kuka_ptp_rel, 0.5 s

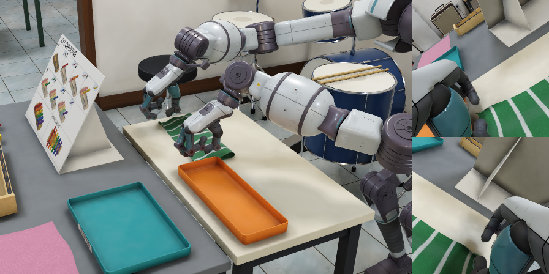R joints 99 47 -55 88 51 -72 33, 918 -311 27, 0 0 -100, 100 2 0, 16, tips 24 33 133, 26 84 135, 9 54 91. L joints 108 19 -69 84 39 -83 60, 911 -41 25, 0 0 -100, -100 -2 0, 16, tips 24 -33 133, 26 -84 135, 8 -54 90. Torso joints 273. Base. Camera 1524 1233 815, -39 -80 -46, -90 44 2

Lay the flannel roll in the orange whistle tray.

R: PTP_REL {A1 -3.42, A2 5.23, A3 -0.10, A4 8.65, A5 -0.15, A6 0.10, A7 4.35}
R: GRIP(20.2)
R: SET_thumb({thumb_x 0.0, thumb_y 1.3, thumb_z -0.1})
R: SET_index({index_x -0.1, index_y -1.0, index_z 0.0})
R: SET_middle({middle_x -1.0, middle_y 0.4, middle_z 0.8})
L: PTP_REL {A1 -2.37, A2 2.32, A3 -0.65, A4 8.42, A5 -1.48, A6 -3.43, A7 4.58}
L: GRIP(20.7)
L: SET_thumb({thumb_x 0.1, thumb_y -1.3, thumb_z -0.5})
L: SET_index({index_x 0.5, index_y 1.2, index_z -0.2})
